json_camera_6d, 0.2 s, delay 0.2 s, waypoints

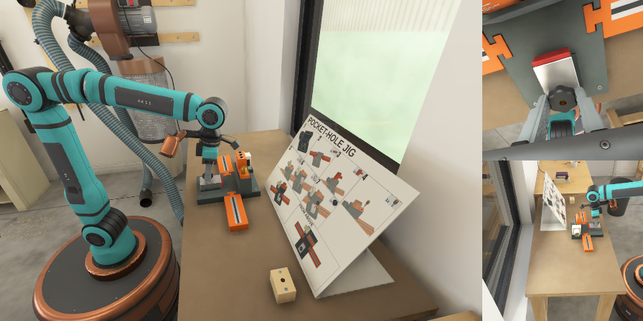R -117 48 795, -14 86 48, 12 50 -86, 35. Camera 512, -4 -86 -50
{"arm": {"position": [-0.117, 0.048, 0.795], "rotation": [0.983, 0.064, 0.170, 0.116, 0.500, -0.858], "gripper": 0.035}}

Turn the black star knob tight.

{"arm": {"position": [-0.118, 0.048, 0.795], "rotation": [0.982, 0.069, 0.177, 0.120, 0.496, -0.860], "gripper": 0.045}}
